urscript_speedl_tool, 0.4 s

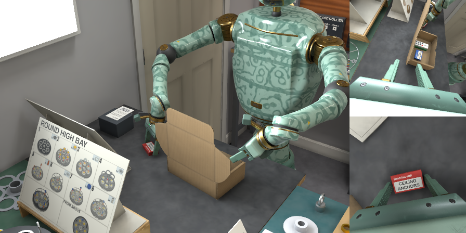R -139 982 1443, -23 97 -9, -42 -1 91, 85. L 175 754 1049, -54 72 44, 61 -2 79, 44. Base. Camera 1000, -2 50 87, 100 4 0

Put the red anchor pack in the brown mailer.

speedl(in_tool([0.006, 0.000, -0.025, 0.00, 0.00, 0.00]), a=5) # right
rq_move(102) # right
speedl(in_tool([0.000, 0.000, 0.000, 0.00, 0.00, 0.00]), a=5) # left
rq_move(152) # left
set_base([0.000, 0.000, 0.000])
